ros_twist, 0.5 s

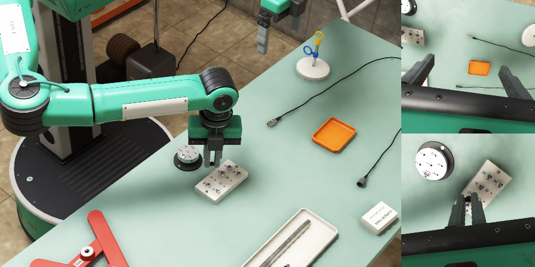R 632 -163 63, 0 -1 -100, 72 70 0, 11. L 611 71 271, 0 0 -100, 0 100 0, 110. Camera 1256 -955 1150, -45 54 -71, 74 67 4

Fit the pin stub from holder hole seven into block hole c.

right_twist: {linear: {x: 0.084, y: -0.016, z: -0.035}, angular: {x: 0.00, y: -0.01, z: -0.37}}
right_gripper: {position: 0.000}
left_twist: {linear: {x: 0.000, y: 0.000, z: 0.000}, angular: {x: 0.00, y: 0.00, z: 0.00}}
left_gripper: {position: 0.110}
